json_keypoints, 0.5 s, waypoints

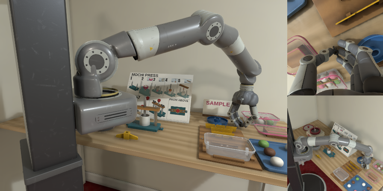R 768 -175 37, 2 -1 -100, -6 100 -1, 13, tips 0 -17 174, 30 16 177, 0 20 178, -30 16 177. Base. Camera -154 -510 355, 60 77 -21, 79 -61 1
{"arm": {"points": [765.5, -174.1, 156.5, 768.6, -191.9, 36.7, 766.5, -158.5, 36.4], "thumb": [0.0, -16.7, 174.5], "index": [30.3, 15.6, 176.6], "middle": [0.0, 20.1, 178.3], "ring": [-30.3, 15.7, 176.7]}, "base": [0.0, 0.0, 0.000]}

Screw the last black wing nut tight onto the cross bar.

{"arm": {"points": [685.0, -125.6, 201.1, 703.6, -139.0, 82.9, 705.6, -119.1, 82.7], "thumb": [0.0, -10.2, 172.9], "index": [30.3, 12.3, 176.6], "middle": [0.0, 9.8, 175.7], "ring": [-30.3, 13.1, 176.7]}}
